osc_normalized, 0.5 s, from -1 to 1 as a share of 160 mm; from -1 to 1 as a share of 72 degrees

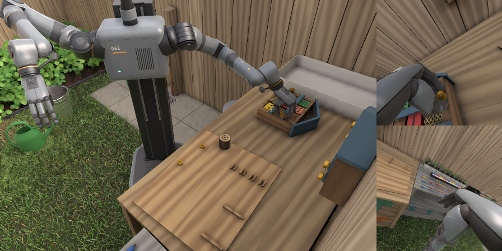R 451 -260 354, 0 1 -100, 94 34 0, 96, tips 17 -13 122, 29 106 123, 6 107 125, -18 107 121. L 251 667 98, 1 -1 -100, -52 -85 1, 20, tips 16 -26 123, 25 -64 125, 6 -63 125, -13 -41 67. Base. Camera 1196 232 946, -73 -1 -68, 3 100 -5

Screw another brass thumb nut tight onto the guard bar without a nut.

[0.000, 0.000, 0.000, 0.000, 0.000, 0.000, -1.00, 0.000, 0.000, 0.000, 0.000, 0.000, 0.000, 0.000, 0.000, 0.000, 0.000, 0.000, 0.000, -0.002, -0.001, -0.003, 0.000, 0.001, -0.113, 1.00, 0.026, -0.196, -0.096, -0.007, 0.112, -0.047, 0.000, 0.105, -0.055, 0.000, 0.000, -0.033, 0.000, 0.000, 0.000]
